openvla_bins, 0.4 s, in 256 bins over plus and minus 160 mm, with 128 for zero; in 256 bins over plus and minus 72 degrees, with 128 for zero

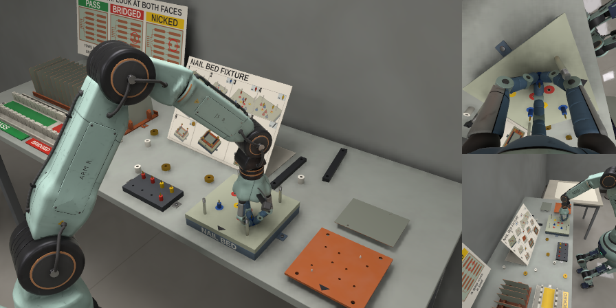R 55 170 1169, 3 83 56, -98 -7 16, 5, tips 0 -9 145, 9 5 145, -10 6 145. Base. Camera 853, -4 -83 -56

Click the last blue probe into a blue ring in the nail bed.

128 121 122 128 128 128 0 128 123 132 135 131 133 121 132 134 128 128 128
